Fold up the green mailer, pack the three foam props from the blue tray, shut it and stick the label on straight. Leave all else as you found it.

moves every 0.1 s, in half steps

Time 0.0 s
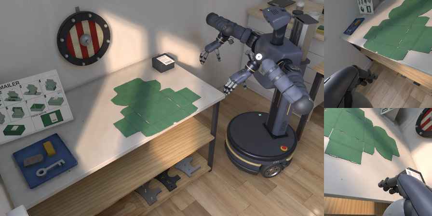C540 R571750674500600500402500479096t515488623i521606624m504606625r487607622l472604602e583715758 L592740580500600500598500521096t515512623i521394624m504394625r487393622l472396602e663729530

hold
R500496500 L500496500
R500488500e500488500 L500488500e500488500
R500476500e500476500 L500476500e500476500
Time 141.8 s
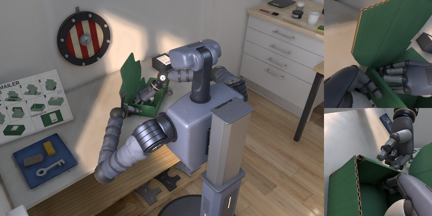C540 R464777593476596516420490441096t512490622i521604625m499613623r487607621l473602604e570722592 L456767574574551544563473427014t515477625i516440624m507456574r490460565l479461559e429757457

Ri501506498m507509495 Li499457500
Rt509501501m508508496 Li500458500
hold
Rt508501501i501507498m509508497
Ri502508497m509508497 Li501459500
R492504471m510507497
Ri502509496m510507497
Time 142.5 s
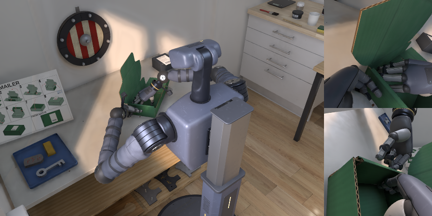C540 R464777593476596516420490441096t514490622i521603625m501609624r487607621l473602604e570722592 L456767574574551544563473427015t515477625i516438624m507456574r490460565l479461559e429757457

Ri502510496m511506497
Rm511506497
Ri502511496m512506498 L508504520503502499500
Rt505502500
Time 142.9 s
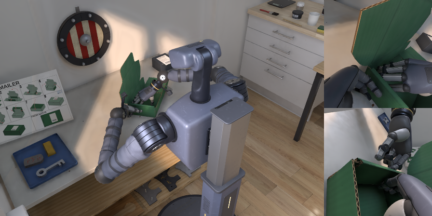C540 R464776594476596516419490442096t516490622i521602625m502608625r487607621l472602603e570722592 L457767574573551545563474427015t515477625i516438624m507456574r490460565l479461559e429758457

Ri502512495m512505498
Ri502513494m512504497 Li501459500
Ri502514494m512504497
Rt502501501
Ri502515494m512505498
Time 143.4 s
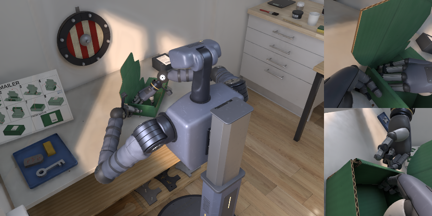C540 R464776594477596515419490442096t517491622i521603624m504607625r487607621l472602603e570722592 L457767574573551545563474427015t515477625i516438624m507456574r490460565l479461559e429758457

Rt502501500m512504498
Ri502515494
hold
Ri502513494
Ri502512495
Ri502511496m510503499
Ri502509497 Li502459500
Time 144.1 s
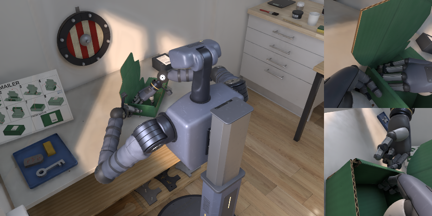C540 R464776594477596515419490443096t517491622i520603624m505608625r487607621l472603603e570722592 L457767574574551545563474427015t515477625i516438624m507456574r490460565l479461559e429758457

Rt501501501i502507498
Ri503506499m509502499
Ri503505499
Ri503504499 Li501460499
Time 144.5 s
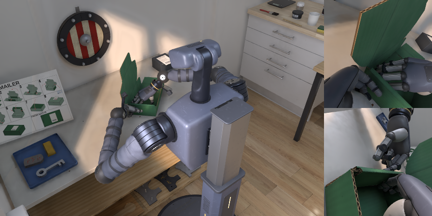C540 R463776594476596515419488443096t516491623i520602625m505605626r487607621l472603603e570723592 L457767575574551545563473427015t515477625i516437625m507456574r490460565l479461559e429758457

Rt502501500
hold
Ri504504498m508505497
Rm508506497 Li500460499
Ri504505498
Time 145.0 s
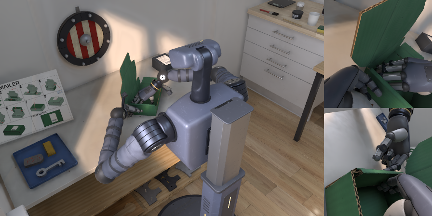C540 R463776594476596515419489443096t516491623i520598626m505605626r487607621l472603603e570723592 L457767575574551545563474427015t515477625i516437624m507456574r490460565l479461559e429758457

Rm507506497
Ri505507498m507506497
Ri505506499 L504504515i499461500
Rm507507498 Li499461499
Ri505504499m506508498
L504504515501502498500i499461499
Ri505501499m506508497
Ri505502500
Ri505502500
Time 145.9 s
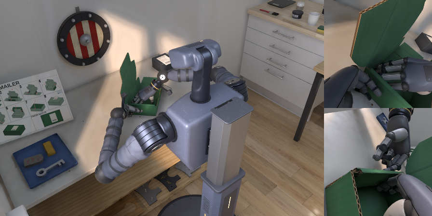C540 R463776594476596514419489442096t516491623i520598626m505606626r487607621l472603603e570722592 L457767575574550545562473426016t515477625i516436624m507456574r490460565l479461559e429758457

Ri506501500m505507497
Ri505502499m505508497
hold
Ri504503500
Ri504503500
Ri504503500
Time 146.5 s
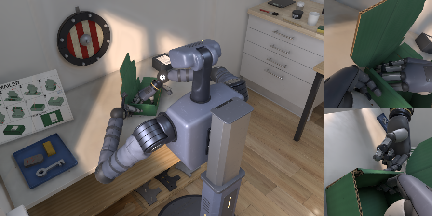C540 R463776593476596514419489442096t516491623i523598627m503606626r487607621l472603603e570723592 L457767575574551545562474426016t515477625i516436624m507456574r490460565l479461559e429758457

Ri503503499m506508496
Ri503504498
Rt503501500i502504498
Ri502507498m507510496
Ri502510498
Rm507509497
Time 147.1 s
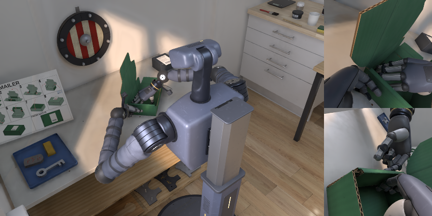C540 R464776594477596515419489442094t516492622i522595627m503606625r487607621l472603603e570722592 L457767575574551545562474426016t515477625i516436624m507456574r490460565l479461559e429758457

Ri501508498
hold
hold
Ri501507498m508507497
hold
hold
Ri500507497m509507497
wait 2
Ri501508498
Ri502508499m510506498
hold
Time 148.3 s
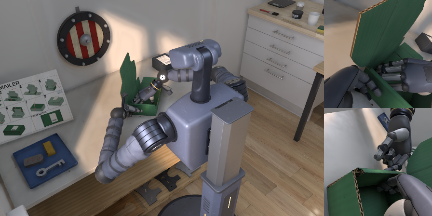C540 R464776594477596515419489442095t516492622i520597626m503607625r487607621l472603603e570722592 L457767575574551545562474427016t515477625i516436624m507456574r490460565l479461559e429758457

Rm510505498
Ri502505498
hold
Rm510506497
Ri502507498
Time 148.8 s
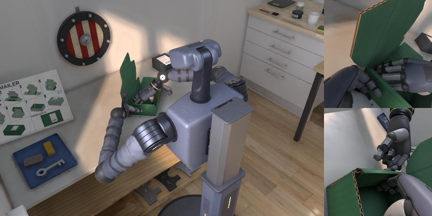C540 R464776594476596515419489442095t516492622i521596626m504606625r487607621l472603603e570722592 L457767575574551545562474426016t515477625i516436624m507456574r490460565l479461559e429758457

Rm510505497
Li500461500
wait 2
Ri502506498
hold
Ri501506499
hold
Rm510507498
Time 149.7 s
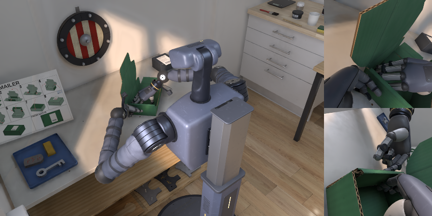C540 R464776594476596515419489442096t515491622i521599626m504606625r487607621l472603603e570722592 L457766574574551545562473426016t515477625i516435625m507456574r490460565l479461559e429758457

Ri501506498
hold
hold
Rm510506497
Ri502507498
Rm510505497
hold
hold
Ri502506498
hold
hold
Ri502506499m510506497
hold
hold
Ri501506498
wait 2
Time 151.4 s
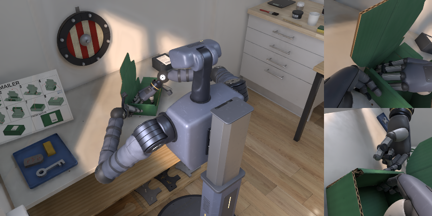C540 R464776594477596515419489442094t516492622i520596626m504606625r487607621l472603603e570722592 L457766574574551545562473426016t515477625i516436625m507456574r490460565l479461559e429758457

Ri501506498m510507497
hold
Ri502505499m510507497
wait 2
Ri502505498m510508497
hold
Ri501505498 L500502513495502493500t500502500i501460498
R495506469i501505499 L496496509481500480500
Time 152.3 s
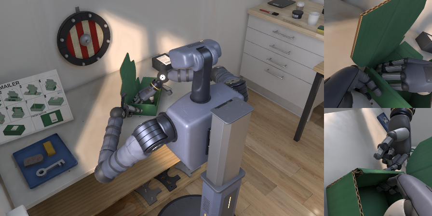C540 R464776594477596515419489442094t515492622i521595626m504607625r487607621l472603603e570722592 L457766574576549542561468428017t515478625i516434625m507456574r490460565l479461559e429757457

R495504469 L491490505470498470500t500503500i501459498
R494502471 L489488499465498467500
Rm510505498 L489488499473500473500t501505500i502460496
R499502475m509505498 L489490504491502491500i502465495
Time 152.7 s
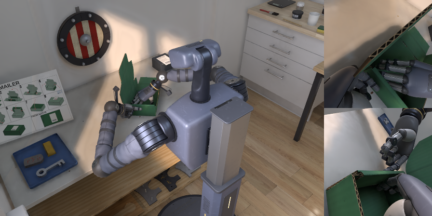C540 R463776593477596515420490441096t515492622i521597626m505609625r487607621l472603603e569722592 L456764572585541533552441438028t515481625i514420626m507456574r490460565l479461559e426754462

R502502479 L489494508506504505500t500505500i503468495
R503502479m508503498 L488494510512504508500t500504500i504470495
L488494512512504508500
Ri501502500m507503499 L490494515513504506500i506474495
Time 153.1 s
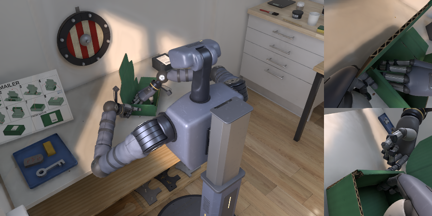C540 R463776593477596515419490442096t517492622i521597626m505608625r487607621l472603603e569722592 L455764571584544531553446434035t515486625i513416625m507456574r490460565l479461559e425753462

R503502479m507503499 L494492517513504506500t500503500i507472495
Rm507503499 L495492520513504506500i508473495
Ri501502499 L498492521513502506500i509475496
R501508476m508504498 L505490522i509476496
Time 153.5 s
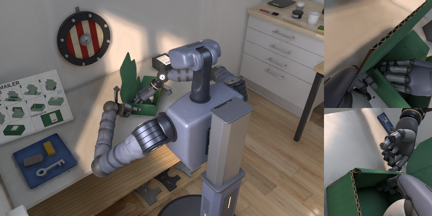C540 R464776594477596515419490442096t519491622i520596626m504606626r487607621l472603603e570722592 L455764573583546531553451431038t515488625i512415625m507456574r490460565l479461559e425753462

Ri502503499 L507490521i510476496
Rt499501500
Rm509505497 Li511477497
Rt498501500
Li512478498
Rt497501500i502505498m509507497 Li513478498
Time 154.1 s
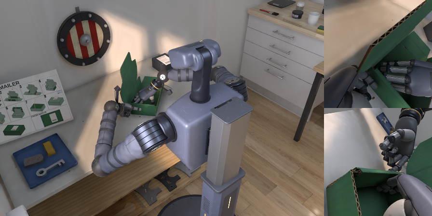C540 R464776594477596515419489443094t519491622i520596626m504604625r487607621l472603603e570722592 L455764573582547532554451432038t515489625i513415624m507456574r490460565l479461559e425753463

Li513479498
Rm509508497
Ri502508499 L507488517510504498500i514479499
Ri502508499 Li514480499
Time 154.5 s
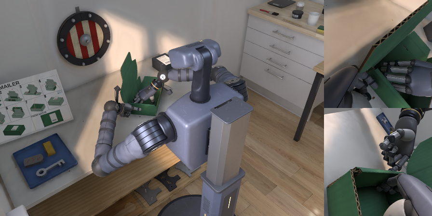C540 R464776594477596514419489443096t518491622i520597626m504605625r487607621l472603603e571722592 L455764573582547532554451432037t515489625i514416625m507456574r490460565l479461559e425753463

Rt497501501
Ri502502499 Li514480498
Rt497501500m510508497 Li514481498
hold
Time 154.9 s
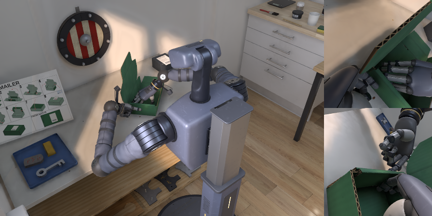C540 R464776594476596514419488443095t516491622i520595626m504606625r487607621l472603603e571722592 L455764573582547532554450432037t515489625i515417625m507456574r490460565l479461559e425753463

Ri502503500
hold
Ri502503500
Ri502503499m510508497 Li514481499
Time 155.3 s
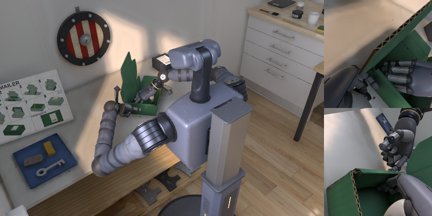C540 R464776594476596514419488443096t514490622i521598626m504606625r487607621l472603603e571722592 L455764573582547532554450432037t515489625i515417625m507456574r490460565l479461559e425753463

hold
Rt501502501
Ri501506498m510508497
Li513481498
Rt501501500m510507497
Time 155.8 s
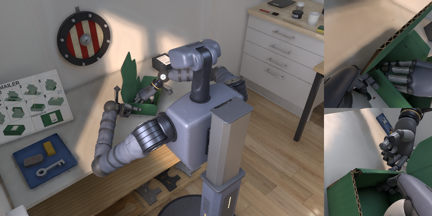C540 R464776594476596514419488442096t515491622i521596627m504608625r487607621l472603603e571722592 L455764573582547532554450432037t515489625i515418626m507456574r490460565l479461559e425753463

Rt502500500i501508498
Rm510505497
Ri500507498 Li512481498
Rm510505497
hold
Ri501505499m510505498
Rt502500500i501505499
hold
Ri501504498 Li512482499
R497508470
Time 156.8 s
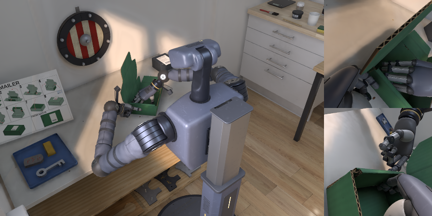C540 R464776594476596514419488442096t515491622i521598626m504607625r487607621l472603603e571722592 L455764573582547532554450432037t515489625i515417625m507456574r490460565l479461559e425753463

Rt503501500
Ri501505499 Li511482499
hold
Rm510504498
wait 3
Rm511504497
Ri502504499 Li511483499
hold
Rt503501501
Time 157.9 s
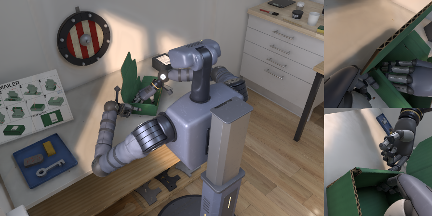C540 R464776594476596514419488442095t516491622i521596626m505605625r487607621l472603603e571722592 L455764573582547532554450432037t515489625i515417625m507456574r490460565l479461559e425753463

Rm510506498
Ri501503500
Rm510507498 Li510483499
Rt503501500i501504499
L507486517
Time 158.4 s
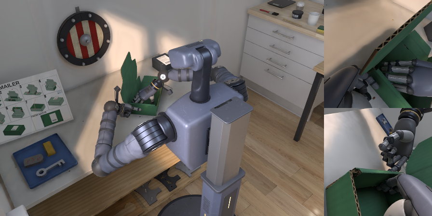C540 R464776594476596514419488442096t516490622i521598626m504605626r487607621l472603603e571722592 L455764573582547532554450432037t515489625i515417625m507456574r490460565l479461559e425753463

Ri500504498m510508496
hold
Rm509507496
Ri501504499
Ri501504500m509507497
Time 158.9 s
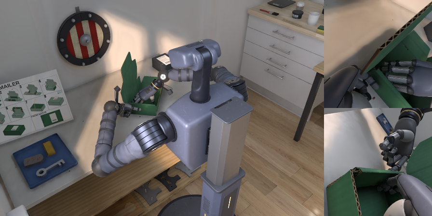C540 R464776594476596514419488442096t516491622i521599626m504605625r487607621l472603603e571722592 L455764573582547532554450432036t515489625i515418625m507456574r490460565l479461559e425753463

Ri501503500
Ri501503499m509508497
Rm509509497
Ri500504498
hold
Ri501505499
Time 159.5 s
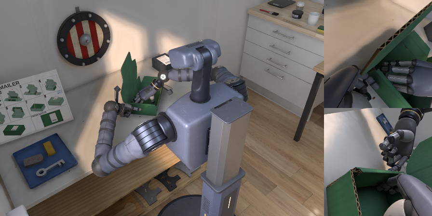C540 R464776594476596514419488442096t516491623i520597626m504607625r487607621l472603603e571722592 L455764573582547532554450432036t515489625i515418625m507456574r490460565l479461559e425753463

Ri501507498
Ri501505499
Li510482499
R496508467506490496500i502503499
R501510462506504496500 L510486520506500496500
R505514458506518496500 L513484524504498493500
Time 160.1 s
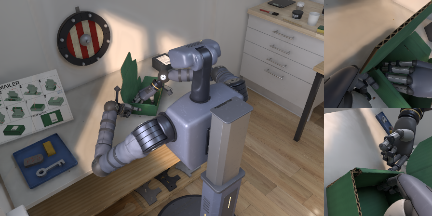C540 R464776594477596516416489446096t516491622i520598626m505607625r487607621l472603603e572722592 L455765573582547532555449433036t515489625i515418625m507456574r490460565l479461559e425753463

R505512453505526498500i502502500m508506497 L515482523504496491500
R504510451505526498500 L515482523503496490500
R500510451506524496500 L518486522502498492500i512485499
R497510452506522496500i502502499e493510496 L518488522504498493500i512487499
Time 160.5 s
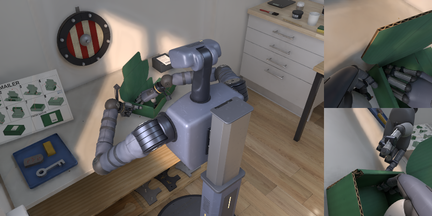C540 R467776591483596521405489471096t514491622i520599626m504606625r487607621l472603603e576721592 L456763574582545534556443440039t515489625i513413625m507456574r490460565l479461559e426753466

R497510452506522496500 L521490521i513489500
R494510453504520495500i503503499 L522492519i513491500
R492510454504518495500i503505499 L523492518i513493501
R491508455506516496500 L523494516510508494500i513495501
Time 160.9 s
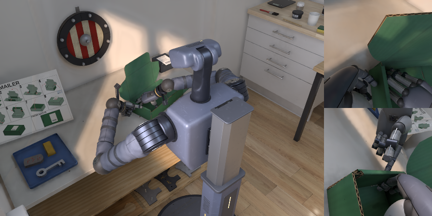C540 R468776588488596524401489495095t514492622i520597626m504607625r487607621l472603603e576726591 L456763575581545536558442442041t515489625i513409624m507456574r490460565l479461559e426753466

R490508457506512496500 L523494516i513498502
R489508459506510496500i504502499 L526496515i513501502
R489508459504508495500 L527496513i512503502
R486508460504504495500i504502500m509505498 Li512506502
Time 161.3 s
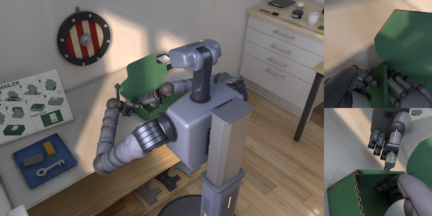C540 R469776585493596526401489513094t514492623i520595626m504608625r487607621l472603603e575730589 L457763575581545537558443442042t515489625i515406625m507456574r490460565l479461559e426754466

R486508464i504502500m509504498 L525496512i511509502
R486508469504490495500 Li511511501
Ri504502499 Li510513501
Ri504502500m509504498 Li509515501
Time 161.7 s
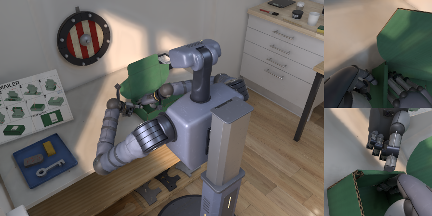C540 R469776585494596526402489517094t514492622i520595626m504607625r487607621l472603603e574732588 L457763575581545537558443442042t515489625i515407625m507456574r490460565l479461559e426754465

Li509517501
Rm510504498 L527494513i508519501
Ri503503499 Li508520501
Rm510504498 Li508522500
Ri502504498 Li507523500
Ri502505499 Li507525500
Ri502506499m510504499 Li507526499
Li507527499
Ri501506498 Li507527498
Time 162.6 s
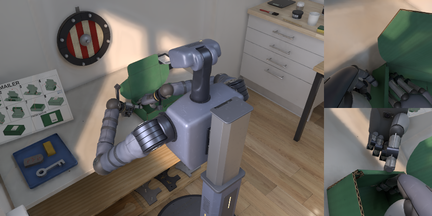C540 R469776584494596526402489517095t514492622i522596627m504607625r487607621l472603603e574732588 L456763575581545537559443443040t515489625i515411625m507456574r490460565l479461559e426754465

Ri501507498 Li506528498
Rm510502498 Li506529498
Ri501508498 Li506530497
R487508476504488495500i501508498 Li506530497
Li506531497
Ri501508498 Li506531496
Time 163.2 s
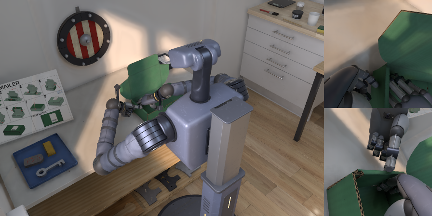C540 R469776584493596527402489516095t514492622i521597626m504606625r487607621l472603603e574732588 L455764575581545538559443443038t515489625i515414626m507456574r490460565l479461559e426754465

Li506531496
Ri500507497m511504499 Li505532495
hold
Ri501508497 Li505533495
Ri502507499 Li506532495
Rm509502499
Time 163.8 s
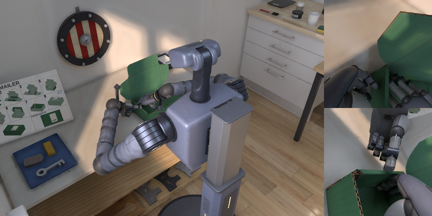C540 R469776584493596527402489516096t515491622i520599626m505607626r487607621l472603603e574732588 L455764575581545537559443443037t515489625i514416625m507456574r490460565l479461559e426754465

Li507532494
R487510476i502504498m508503498
Ri502505498 L537488511508510493500
hold
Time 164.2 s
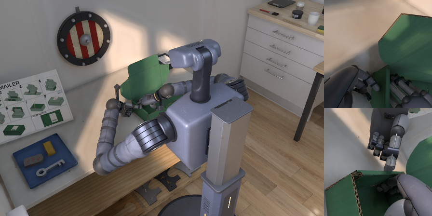C540 R469776584494596527402489516095t515491622i520596626m505604626r487607621l472603603e574732588 L455764575581545537559443443034t515489625i516423625m507456574r490460565l479461559e426754465

Rm507506497 L536488513i505523496
hold
Ri503508498m507507497 Li505521497
Rm506508497
Ri504507498m506509497 Li505520498
Ri504507498 Li505519498
Rm506510497 Li506518498
Ri504507498 Li506518498
Rm505509496 Li506517499
Rm505509496 Li506516499
Ri505506498 Li506515499
Ri505506499m504510496
Ri505507498m504510496 L535492515i506514499
hold
Ri506504499m504511496 Li506513499
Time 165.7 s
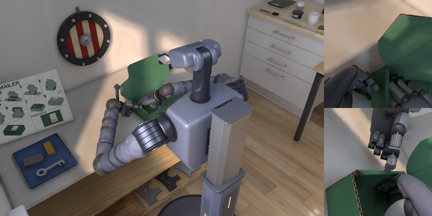C540 R470777584494596526402490516096t515492622i520599626m505605625r487607621l472603603e574732588 L456763574581545538559443443035t515489625i515421626m507456574r490460565l479461559e426753465

Ri506505499
Ri506504499m503511496 Li506512499
Ri506503499 L535494515511508496500i506511499
L538500514520504505500
Ri507504499 L539508510530502517500i507511500
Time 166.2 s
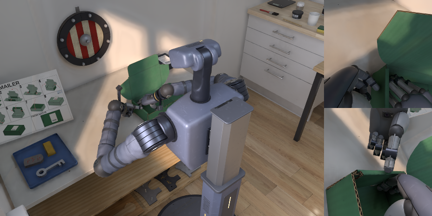C540 R470777584495596526402490516096t515491622i520597626m504608625r487607621l472603603e574732588 L456764575577548543564451441035t515489625i515421625m507456574r490460565l479461559e427755464

Ri507504499 L540518509541506529500i507509500
Rm504509496 L539528508547510536500i507508501
Ri506504499 L539532508540512533500t492497500e531530464
L539538510532508531500t486497500i505506500e533528474
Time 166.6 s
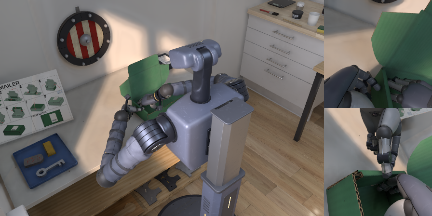C540 R470777584496596526402491517095t514492622i520596626m503607625r487607621l472603603e574731588 L456766574564552556571486431035t534490623i517423626m507456574r490460565l479461559e431759454

Rm504509496 L539544512530506530500t483498501i505505500e544532479
Rm504509497 L538550514529506532500t477498502i504504500
Ri507505499m505509497 L536554513526508533500t471498502i505503501
L534554512521510530500t463499503i505502501
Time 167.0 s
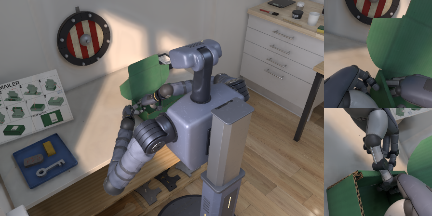C540 R470777584496596527402491517095t514492622i520596626m504608625r487607621l472603603e573731588 L457767574553550568572515433030t550484619i515421625m507456574r490460565l479461559e439765447

Rm505508497 L531552515510510520500t456502503i506502501
Ri507505499 Lt451506504
Rm505507497 L527550518t449510504i507503502
Ri507505498 Lt447511503
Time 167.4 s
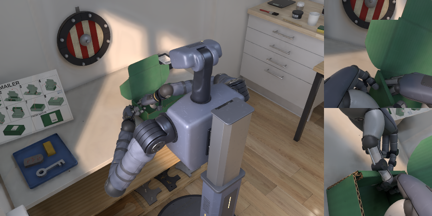C540 R470777584496596527402491517095t514492622i521597626m504607625r487607621l472603603e573731588 L458767573553549569571519433028t551481620i514419625m507456574r490460565l479461559e440766446

Ri507505498 Lt446513502
Lt446515502
Ri507509498m505507497 Lt445516502i507502501
Lt445518501
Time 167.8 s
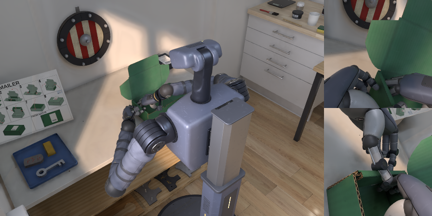C540 R470777584496596527402492517094t514492623i521595627m504607625r487607621l472603603e573731588 L457767573553549570572518433029t551482620i514420626m507456574r490460565l479461559e440766446

Ri507509498 Lt445519501i508501501
Ri507508498 Lt445520500i508500500
Ri507507498m506507497 Lt445520500i508499500
Lt444521499i508498500
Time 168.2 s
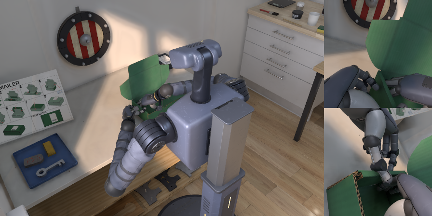C540 R470777584497596526402492517094t514492623i521595627m504607625r487607621l472603603e573731588 L457767574553549569572518433032t551485620i515421625m507456574r490460565l479461559e440766446

Lt456511504i503497501
Lt462507505i501497501
Lt463506505i500497501
Lt465506504
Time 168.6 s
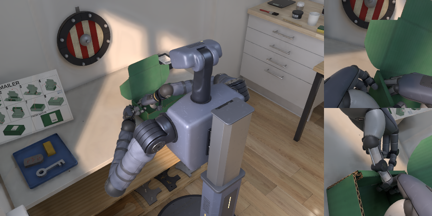C540 R470777584497596527402492518093t514493623i521595627m504607625r487607621l472603603e573731588 L458767573553549569571519432029t550481620i513418624m507456574r490460565l479461559e440766446

Lt466507504i503503501
Lt466502504i502508500m500500497r500499498l500500498
Lt466504505i503506501r500500497
Lt466506505i503505501m500500497l501500497
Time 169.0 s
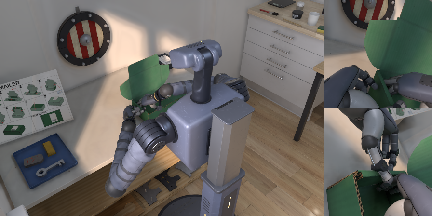C540 R470777584497596527402492518093t514493623i521595627m504607625r487607621l472603603e573731588 L458767573552549570571520433027t550479619i513418624m507456571r490460563l478461557e440766446

Rm506506498 Li502504501m500500497r500499498l501499498
Ri506508498 Lt465508506i502503501m500500498
hold
Li502502501m500500501r499500501l500501501
R483506480502488501500i506509498 L519538520487506496500t465508505m500500502
R488506488502492501500 L516520521468504475500t465509505r500500502
